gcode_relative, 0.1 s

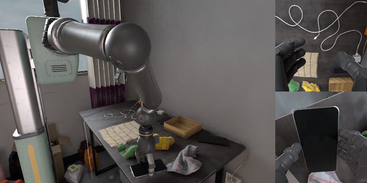R 330 -380 786, 0 0 -100, 17 99 0, 69, tips 0 -47 145, 23 40 146, 0 40 147, -23 40 147. L 522 357 1027, 0 0 -100, 100 7 0, 60, tips 0 39 145, 23 -38 147, 0 -38 147, -23 -38 147. Base. Camera 56 -873 1255, 43 87 -23, 89 -45 -4

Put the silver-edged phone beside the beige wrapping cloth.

T1 G91 G1 X2.9 Y5.4 Z6.4 A0.0 B0.0 C1.6 S55.0
T2 G91 G1 X0.0 Y-1.5 Z-3.5 A0.0 B0.0 C0.0 S60.0
